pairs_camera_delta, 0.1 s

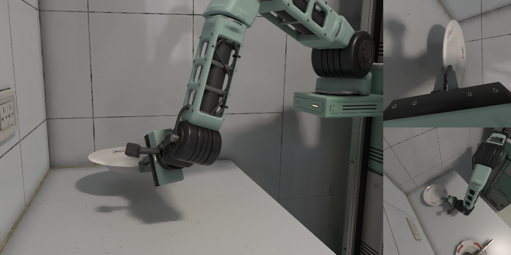R -108 89 846, -51 27 81, -23 -96 17, 5. Camera 1117, 0 -98 -18

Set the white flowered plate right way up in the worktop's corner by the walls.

position x=-52 y=-1 z=+24 rotation rx=+0.0 ry=+1.4 rz=+0.7 grip=-4
